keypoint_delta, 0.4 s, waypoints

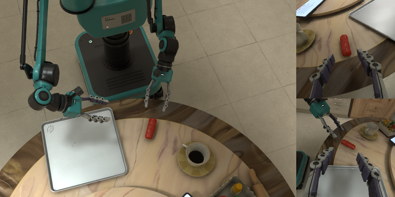R -139 1317 628, 82 56 10, 12 0 -99, 62. L 67 1428 709, -19 61 -77, -97 0 24, 62. Camera 1501, 2 89 46, 100 -2 0

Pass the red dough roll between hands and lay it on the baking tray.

R500500500 L485554435500499500501500501
